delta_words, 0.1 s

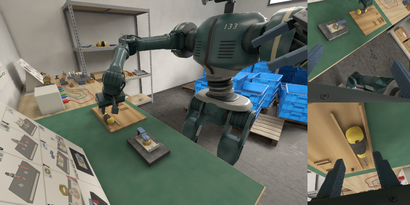R -220 294 577, -35 81 47, -81 0 -59, 46. L 269 38 355, -74 55 38, 22 -34 91, 110. Base. Camera 388, -1 42 91, 100 3 0

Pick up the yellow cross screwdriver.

R left 4 away 4 tipaway 1 ccw 2 L right 0 B500500500
